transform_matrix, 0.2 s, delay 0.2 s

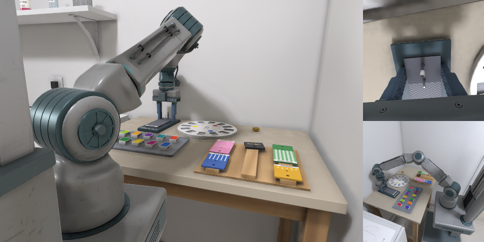R 693 4 24, 0 0 -100, -22 -97 0, 54. Base. Camera -296 -246 255, 96 18 -23, 19 -98 1
matrix: 0.975 -0.223 -0.002 0.693 -0.223 -0.975 -0.003 0.004 -0.001 0.003 -1.000 0.024; gripper: 0.054
base: 0.000 0.000 0.000

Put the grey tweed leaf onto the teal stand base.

matrix: 0.975 -0.222 -0.004 0.692 -0.222 -0.975 -0.002 0.005 -0.003 0.003 -1.000 0.024; gripper: 0.045
